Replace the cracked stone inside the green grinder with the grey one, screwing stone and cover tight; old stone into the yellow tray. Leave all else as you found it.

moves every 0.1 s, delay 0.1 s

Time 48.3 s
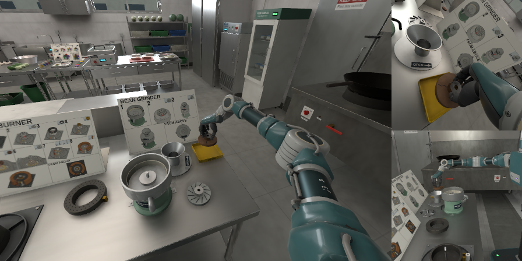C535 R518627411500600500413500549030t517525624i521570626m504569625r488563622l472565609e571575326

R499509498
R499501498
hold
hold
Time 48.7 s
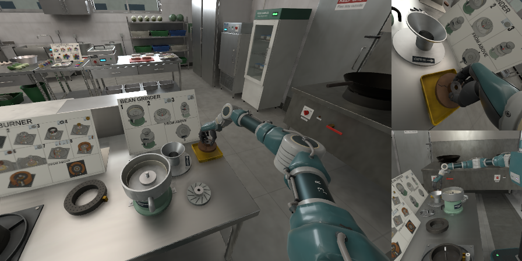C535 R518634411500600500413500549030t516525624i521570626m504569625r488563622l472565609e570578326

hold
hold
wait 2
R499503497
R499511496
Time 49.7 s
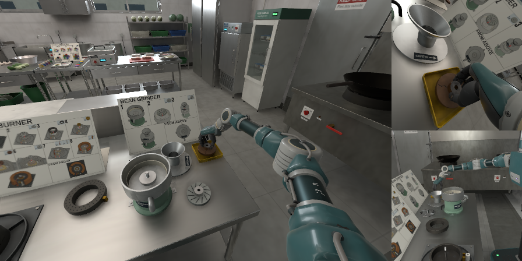C535 R517639411500600500413500549030t516525624i521570626m504569625r488563622l472565609e569580325

R499503498
hold
hold
R500500498t501517496i500488497m501495499
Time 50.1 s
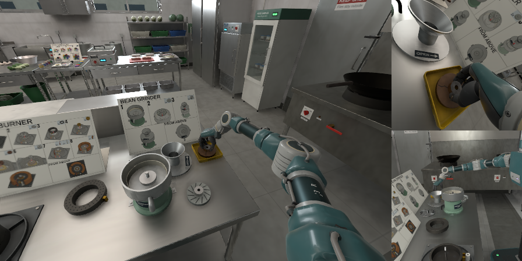C535 R517643411500600500413500549030t515525624i521569626m503569625r488563622l472565609e569582325

R500499498t500506499i500496499m500498500
Rt500499500i500501500m500501500r500501500l500501500
R499498498t500499500i499501500m500501500r500502500l500502500
Rt500499500i500502500m500502500r500503500l500503500
R500496498t500498500i500502500m500502500r500503500l500503500
R500489498t500495500i500505500m500506500r500507500l500507500
R500480497t500490500i500509500m500510500r500511500l500515500
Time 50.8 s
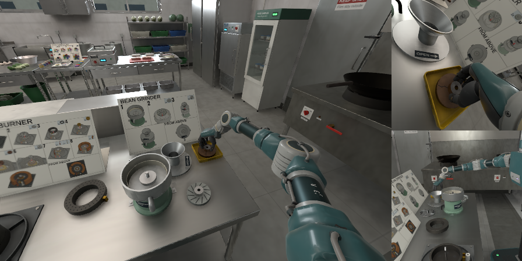C535 R517643411500600500413500549035t515522625i521572626m503572626r488566622l472567609e569582326

R498469490500496500500t500490500i500510500m500510500r500512500l500516500
R496463479500490500500t501500500i500499500m501499500r500504500l500504500
R492472463500481500500t500498500i500501500m501501500r500506500l501503500e519490492
R490488448499473500500t500495500i500505500m500504500r500508500l501503500e521494489
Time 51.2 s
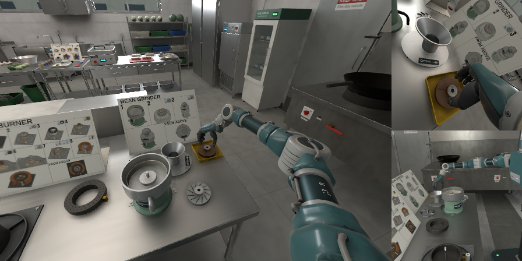C535 R517631407500600500410500543053t515513625i521581626m504581626r488578622l472583610e574577324

R489498441499469500500
R489500440499468501500i500504499l500504500
R488500440499469501500
R488500440499469500500
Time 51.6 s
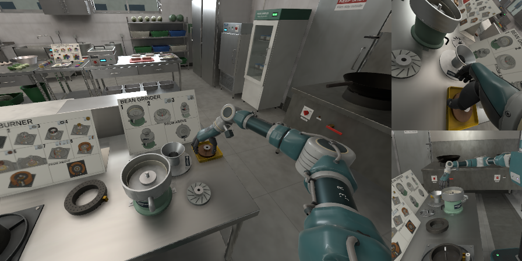C535 R512628384500600501400500502062t515509625i521585626m504585626r488586622l473587610e583576320

R488500440499468500500l500501500
R488500441499469500500l500502499
R490505447499472500500e502499499
R491510455499476500500e499503500
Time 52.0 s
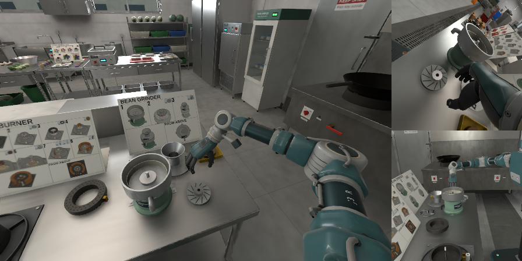C535 R508628360500600501409501458062t515508625i521586625m504585626r488586622l473588609e587577317

R494515473499486500500l499502499e497506501
R497518489499495500500e497506501
R500513498l499502499
hold
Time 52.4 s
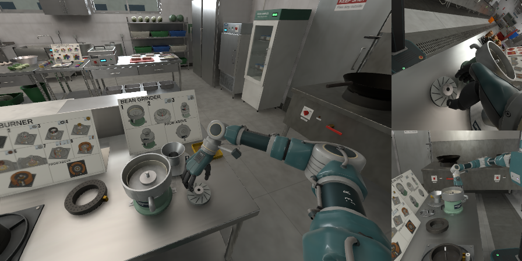C535 R505634348500600500421500439062t515508625i521586625m504585626r488586622l473586610e586578317

hold
hold
R499505497i500499501r500497500l499500499
R499511496t500506500i500496500m500498499l499499499
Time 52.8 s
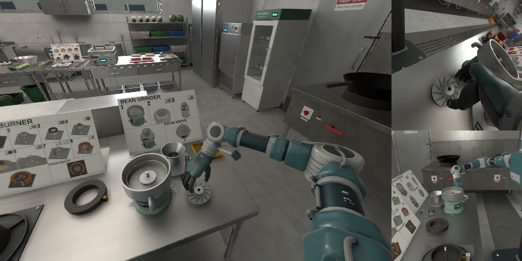C535 R505635348500600500421500439062t515508625i521586625m504585626r488586622l473585610e586578317

R499516496t500501500i500497500r500498500l499504499
R500518497t500504500r500499500l499502498
R500516497t501513499i500494500m500495500
R499512498t500502500i500498500m500499500r500496500l500501499
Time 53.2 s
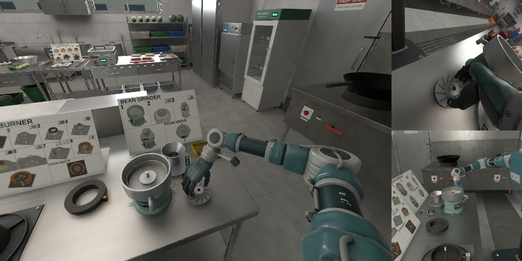C535 R505642347500600500421500439056t515512625i521582625m504583625r488583622l473584610e586580317

R499506498t500509499i500493500m500496500r500492500l500497500
R499502499t500501500i500496500m500496500r500496500l500496500
R500501499t500508500i500491500m500491500r500493500l500490500
Rt500498500i500488500m500489500r500490500l500490500
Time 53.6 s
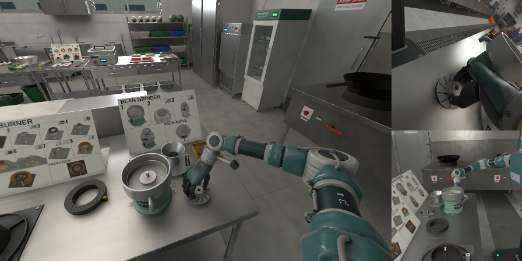C535 R505645347500600500421500439043t515519624i521576625m504579625r488577622l472581610e585581317

Ri500488500m500489500r500488500l500489500
Rm500489501r500489500l500489500
Ri500491499m500496500r500495500l500495500
Rt500504500i500495499m500500499r500495500l500494500
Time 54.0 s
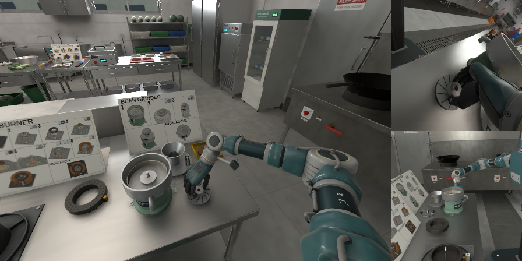C535 R505645347500600500421500439035t515517624i521568626m504566626r488565622l472568610e585582317

R501501500t501514498i500493498m501498498
R501493499t501523495i499488496m501495498
R501482499t501524494i499485495m500494498
R499463499t501524494i499483495m500491497r500499500l500499500
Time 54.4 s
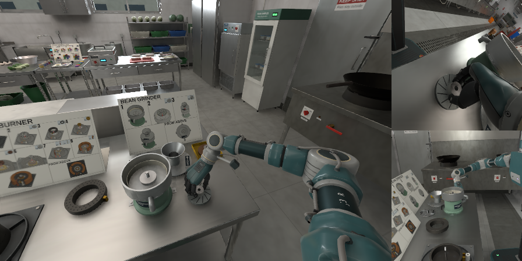C535 R505643347500600500421500439031t515520624i521566626m504566625r488560622l472562610e585581317

R499446499t502524494m500490497r500498500l500498500
R499437499e502482502
R499436499500499500500e501479503
R497436499
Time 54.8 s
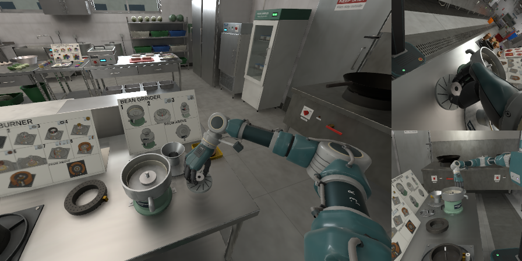C535 R505625347500600500421500439030t515520624i521565626m504565626r488558622l472560610e587576317

R492439499500497500500
R474451498500489500500
R455467498500480500500
R441483498500475499500
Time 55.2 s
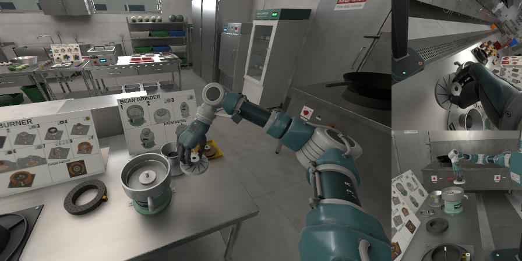C535 R498599347499600500428500430030t515520624i521565626m504565626r488558622l472560610e581569322

R437494497500473499500e426497527
R437499496500472500500e422496520
R440500496500472500500e423494511
R448504496501477500500
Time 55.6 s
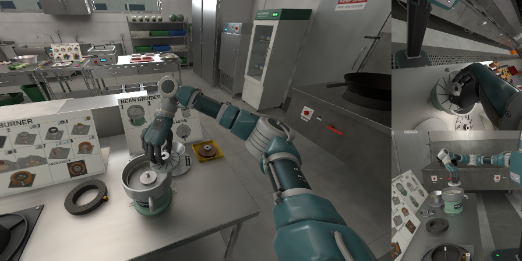C535 R472597346500600499461499408030t515520624i521565626m504565626r488558622l472560610e551568333

R460509497501482500500t504525493m501492497
R479515498501490501500
R494517499
R501511499
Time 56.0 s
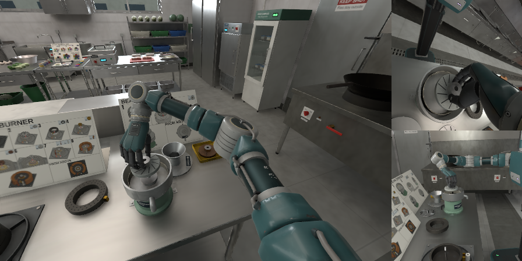C535 R459602346500600500482500402030t516520624i522565626m504565626r488558622l472560610e529568333

R500503498500500500500
hold
hold
hold
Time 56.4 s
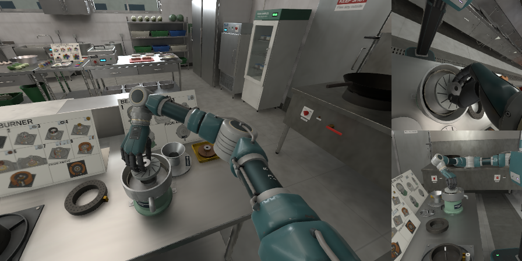C535 R459604345500600500482500402030t516521624i522565626m504565626r488558622l472560610e529570333

hold
R501498499t501524494
R501499499
hold
hold
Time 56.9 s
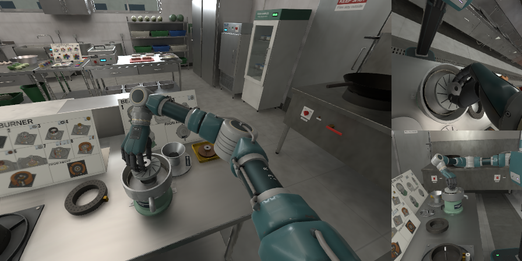C535 R459605346500600500482500402030t516520624i522565626m504565626r488558622l472560610e529570333

hold
R501499494
R501500490
R501500491
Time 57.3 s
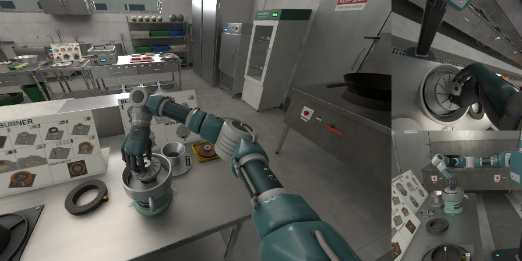C535 R459605345500600500482500402030t516520624i522565626m504565626r488558622l472560610e530571333

R500500495
R500501498
R500502498
R500503498
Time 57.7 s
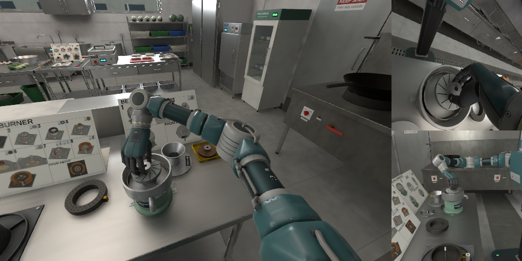C535 R459606343500600500482500402030t516520624i522565626m504565626r488558622l472560610e531571333

R500504498
R500506499
R500509499
R499510498
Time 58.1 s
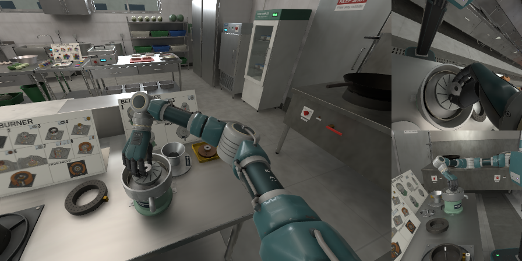C535 R459609343500600500482500402030t516520624i522565626m504565626r488558622l472560610e531573333

R499508498e499501500
R500504498
hold
hold
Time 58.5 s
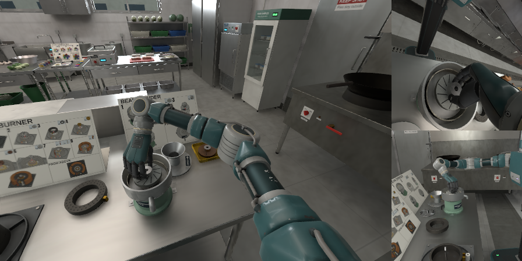C535 R459611343500600500482500402030t515520624i521564626m504565625r488558622l472560610e531573333

R499500498500508500500
R499499498500517500500
R498499498500528500500
R498500498500538500500
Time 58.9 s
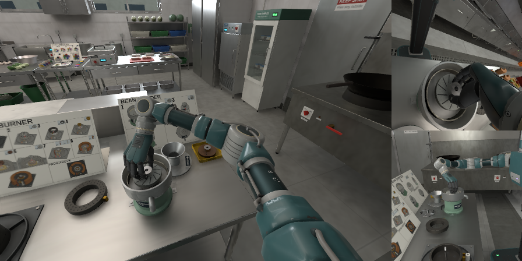C535 R459611343500600500466500406030t515520624i522564626m504565625r488558622l472560610e534574333

R497499498501548500500t503526493m500493498e543502497
R497499499500554500500
R497499499500555500500
R497499499500552500500e534491494
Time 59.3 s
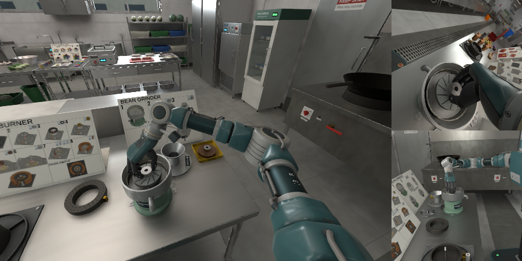C535 R458612344501600500418501443030t514520624i522564626m504565626r488558622l472560610e551575332

R498499499500543501500
R498500499500533501500t504520495i499489496m500494498
R498500499500519500500t501507499i500496499m500498499
R498499499t501500500i500501500m500501500r500501500l500501500
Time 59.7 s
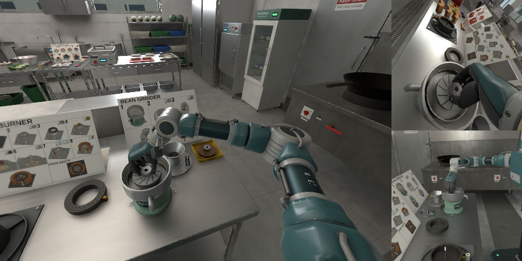C535 R457612344500600500400500503030t514520624i522564626m504565626r488558622l472560610e561572330

R499498499t501499500i500502500m500502500r500502500l500502500
Rt501499500i500503500m500502500r500503500l500503500
R500498499t500499500i500503500m500503500r500503500l500503500
R499498498500500501500t500497500i500507500m500507500r500507500l500507500
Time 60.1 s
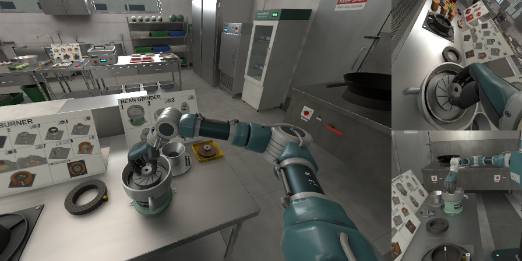C535 R457611344500600500400500509035t514516624i522566626m504567626r488560622l472562610e562572330

R498496497501501507500t501493500i500513500m500511500r500515500l499515500
R496494494502500515500t501488499i500516499m500515499r500520500l500520500
R495491492502500522500t501486499i499517499m500516499r500523500l501518500
R494491491502500524500t500485500i499516500m500517500r500517500l501515498
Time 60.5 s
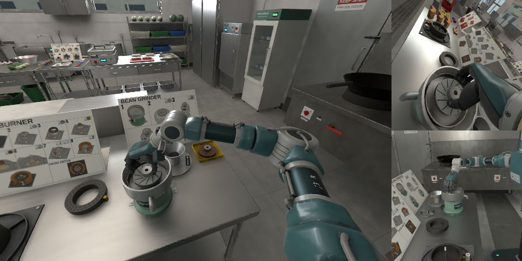C535 R456609343485599502402485509060t515507624i522582625m504582625r488579622l471581610e566573329

R494497491501500517500t500485500i500516500m500517500r500519500l501513496
R493504491501500508500t500492500l500510496
R494504494500500503500t500498500i500505500r500508499l500508496
Rt502502501
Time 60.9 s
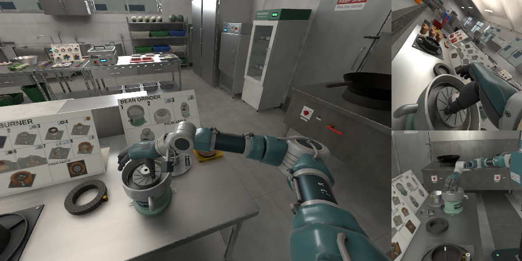C535 R452607340465593504407464508096t513490623i521600625m504600625r488600622l472598606e572579325

Rt503503501
Rt503504501
R498504497t503504501
R491506491500498501500
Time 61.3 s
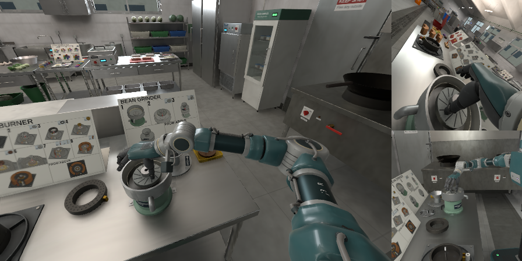C535 R452607340465594503407465508095t514491624i521601626m504601625r488602621l473598606e572579326

R482507487500496501500e487503505
R468508494500494500500t502504501
R459508507500493501500
R468508527500492501500t499505501
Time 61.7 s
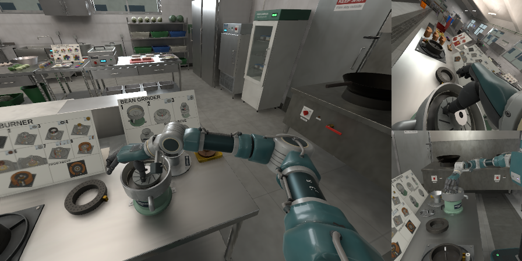C535 R442608338465594501406465502095t519491624i521601626m504601625r488602621l473598606e564579329

R489508541501491501500t496505501
R517508539501491502500t494503501
R538507524500491502500t493501500
R547507499500491501500t493497499
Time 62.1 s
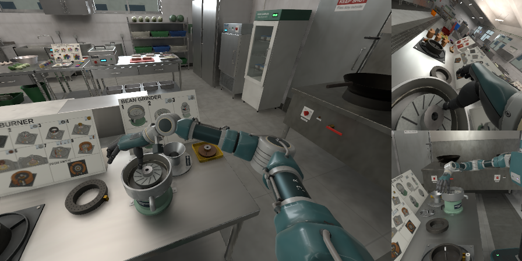C535 R442608352465594496407465491085t519501626i521601626m504601625r488602621l473598606e556581331

R543507473500491501500t495491498e541504485
R523507453500491501500t498489498e531501488
R499507446500491500500t502487497
R472507458499491500500t504487497
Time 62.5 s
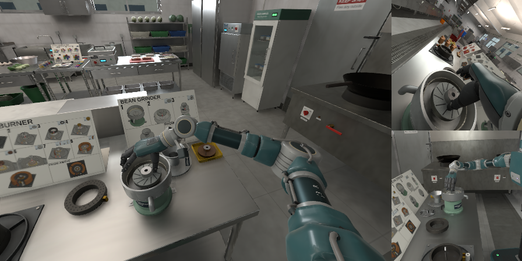C535 R455608343465593493409464481086t509500626i521601626m504601625r488602621l473598606e569582326

R456507476498491500500t508489498
R456507503498491500500t509496500
R466507526499491501500t505505502
R490506541500491502500t498508503
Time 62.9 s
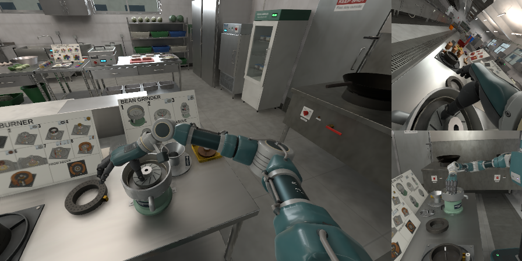C535 R440608336468594488411466469096t522482621i521601626m504601625r488602621l473598606e555584330

R515507543500490502500t494509503e489503501
R538507525500490502500t492508502e515503497
R549507503500491502500t490506501e533505493
R543507476499490502500t488500499e537507490
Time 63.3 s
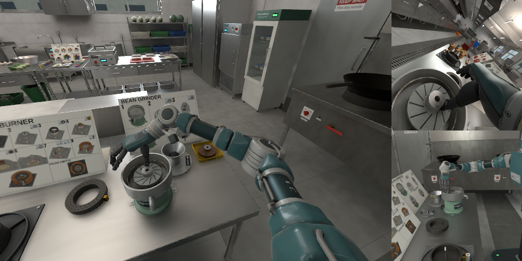C535 R448608348469594484416465458087t522499626i521601626m504601625r488602621l473598606e550584331

R528507456499490501500t491491498e532507489
R501506448499490500500t497487498e510507495
R477506453499491500500t504487498e485508502
R459507476498491500500t508491499e460507508
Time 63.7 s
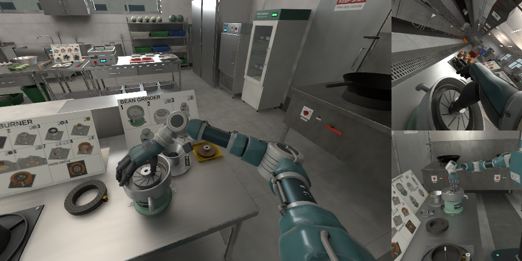C535 R454609332470594481423465447093t505493623i521601626m504601625r488602621l473598605e560586328

R454506501498491500500t509499501
R466507526499491501500t504505502
R486507542499490502500t497507502
R516507541499490502500t494507502
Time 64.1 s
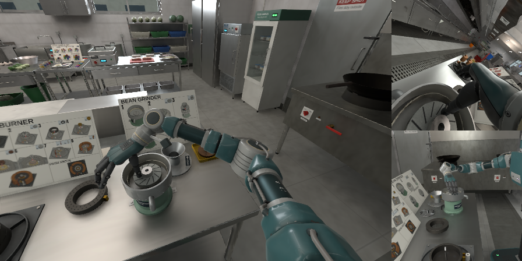C535 R441609334474594478428466440096t520486622i521601626m504601625r488602621l473598605e542585332

R537507528499490502500t491508502
R548507504499490501500t489504501e530503497
R547506479499490501500t487496498e541505495
R529505458499490501500t493490497e535508493
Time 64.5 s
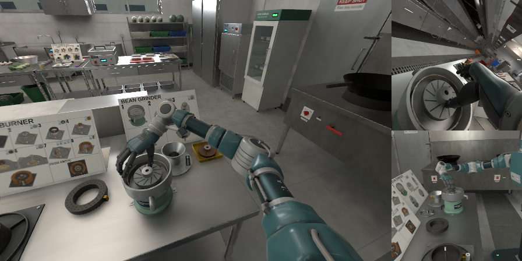C535 R455609343477594474438465430082t513504626i521601626m504601625r488602621l473599605e543584332

R506504448498491500500t501488497e515509495
R479503455498491500500t506491499e485508500
R460503473498490500500t509496500e459506503
R456502501498490500500t508503502e445498504
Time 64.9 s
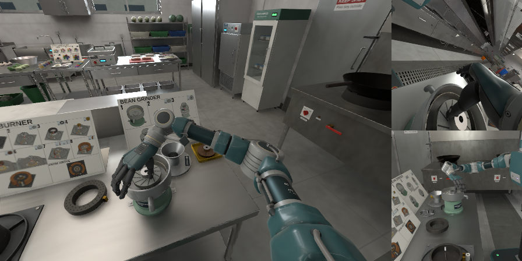C535 R456609328479594473446465423096t508486622i521601626m504601625r488602621l473599605e549586330

R464501524498491500500t501509503
R488500539499491501500t495508502
R513498540499491501500t495507501i500498500m500497500r500497500l500498501
R527496529496494502500t496505500i500496500m500495500r500495500
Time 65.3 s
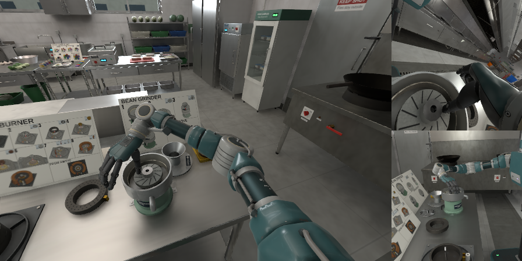C535 R445608337484594469457465417092t518494625i521601626m504601625r488602621l473599605e529583332

R529495513494497503500t498506500i500494500m500493501r500493500l500496502
R525497503497499502500t499510500i500490499m500489500r500489500l500493503
R519499499503500499500t499512500i500490500m500488500r500487500l500490503e519497502
R510504498513500494500t500506500i500495500m500495500r500495500l500496501
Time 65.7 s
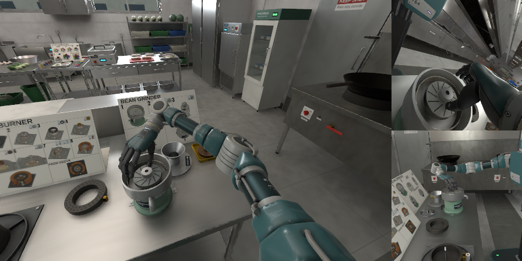C535 R455607343482591463461459418077t515501625i521593626m504593626r488593621l473594607e531583331

R504508498521500490500t500509500i500496500m500498500r500496500l500496500
R501510497524500488500t500501500i500499500m500498500
R502509497522500489500t500501500m500499500
R502504498514500494500t501513499i500492500m500494500
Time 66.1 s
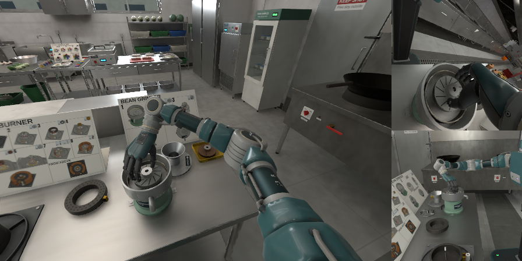C535 R459611344496600492457491410060t515510625i521586626m504585625r488585621l473586609e537578333

R501501499505500498500t500500499i500498500m500498500
Rt500505500i500497500m500497500
Rt500493500i500502500m500501500
R499500498
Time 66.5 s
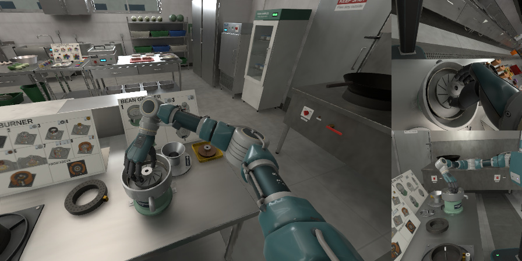C535 R459612344500600500457500410053t515515624i521582626m504582625r488584621l473586609e538576333

R499505497
R500510496t500498500
R500514497
R500519498500501499500
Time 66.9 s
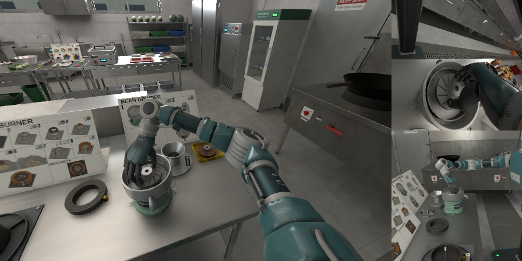C535 R459613344499600500457499410058t515510624i521582625m504582625r488584621l473586609e538577333

R500520499500507499500m501502500
R500520499500515499500i500502500e515507499
R500520500500523499500t501502501i500503501m500503501
R500520500499527499500t503503501i499504501m500503501
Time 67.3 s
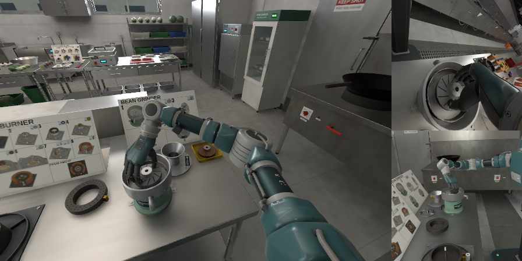C535 R458614345499600500448500414058t513508624i522581625m505582625r488584621l473586609e540578334

R500520500499530499500m499503501
R499520500499531499500t506503501i498505500m499503501
R499520500499528499500t507503501
R499520500499523499500t511503501
